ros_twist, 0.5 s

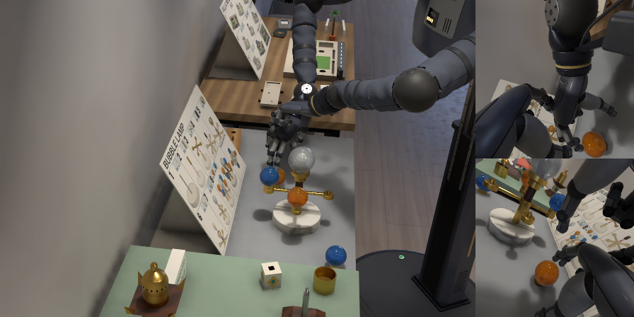R 488 -116 860, 20 22 -95, 80 52 29, 84, tips 15 -3 125, 24 96 125, 6 96 126, -10 40 66, -21 39 59. L 489 -109 956, 38 -4 -92, -32 93 -17, 62, tips 15 -6 124, 19 -79 122, 6 -88 125, -10 -40 66, -21 -39 60. Camera 1175 1264 1864, -31 -78 -54, -93 36 2

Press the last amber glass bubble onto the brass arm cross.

right_twist: {linear: {x: -0.014, y: -0.019, z: -0.058}, angular: {x: 0.05, y: 0.12, z: -0.02}}
right_gripper: {position: 0.084}
right_thumb: {thumb_x: 0.000, thumb_y: 0.000, thumb_z: 0.000}
right_index: {index_x: 0.000, index_y: 0.000, index_z: 0.000}
right_middle: {middle_x: 0.000, middle_y: 0.000, middle_z: 0.000}
right_ring: {ring_x: 0.000, ring_y: 0.000, ring_z: 0.000}
right_little: {little_x: 0.000, little_y: 0.000, little_z: 0.000}
left_twist: {linear: {x: -0.003, y: -0.024, z: 0.101}, angular: {x: -0.11, y: -0.05, z: -0.05}}
left_gripper: {position: 0.063}
left_thumb: {thumb_x: 0.000, thumb_y: -0.004, thumb_z: 0.000}
left_index: {index_x: 0.002, index_y: 0.006, index_z: 0.000}
left_middle: {middle_x: -0.001, middle_y: 0.005, middle_z: 0.000}
left_ring: {ring_x: 0.000, ring_y: 0.000, ring_z: 0.000}
left_little: {little_x: 0.000, little_y: 0.000, little_z: 0.000}
